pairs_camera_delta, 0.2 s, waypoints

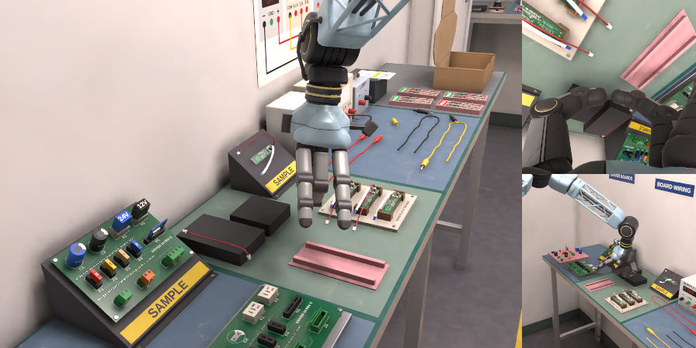R 86 47 893, -9 95 29, 9 30 -95, 6, tips 0 -16 158, 30 125 157, 0 14 160, -30 124 157. Camera 507, -5 -90 -44

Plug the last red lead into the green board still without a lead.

position x=-29 y=+12 z=-22 rotation rx=-1.1 ry=+11.1 rz=+7.1 grip=+1 thumb thumb_x=+0 thumb_y=+0 thumb_z=+0 index index_x=+0 index_y=+0 index_z=+0 middle middle_x=+0 middle_y=+0 middle_z=+0 ring ring_x=+0 ring_y=-1 ring_z=+0
